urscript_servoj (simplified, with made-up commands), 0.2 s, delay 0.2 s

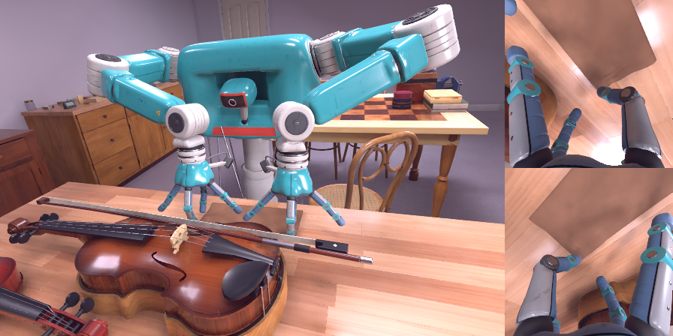R joints 93 18 -92 80 88 -69 73, 471 12 37, 13 1 -99, 98 13 13, 36, tips 0 -25 123, 96 0 109, 0 25 123, -92 0 112. L joints 86 58 -96 105 -96 63 -105, 471 231 37, 13 -1 -99, -98 -14 -13, 37, tips 0 25 123, 95 0 110, 0 -25 123, -96 0 108. Torso joints 500. Camera 954 338 390, -85 -32 -41, -32 94 -9
right: servoj([1.6157, 0.3202, -1.6124, 1.3892, 1.5338, -1.2092, 1.2788])
right: rq_move(181)
right: set_thumb([0.000, -0.025, 0.123])
right: set_index([0.096, 0.000, 0.109])
right: set_middle([0.000, 0.025, 0.123])
right: set_ring([-0.092, 0.000, 0.112])
left: servoj([1.4929, 1.0076, -1.6752, 1.8407, -1.6764, 1.0998, -1.8356])
left: rq_move(181)
left: set_thumb([0.000, 0.025, 0.123])
left: set_index([0.095, 0.000, 0.110])
left: set_middle([0.000, -0.025, 0.123])
left: set_ring([-0.096, 0.000, 0.108])
set_torso([0.500])

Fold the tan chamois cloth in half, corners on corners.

right: servoj([1.6987, 0.5152, -1.5579, 1.6736, 1.6818, -1.2876, 1.3437])
right: rq_move(182)
right: set_ring([-0.096, 0.000, 0.108])
left: servoj([1.5729, 1.2055, -1.6300, 2.0125, -1.5000, 1.2277, -1.9062])
left: set_index([0.097, 0.000, 0.109])
left: set_ring([-0.096, 0.000, 0.109])
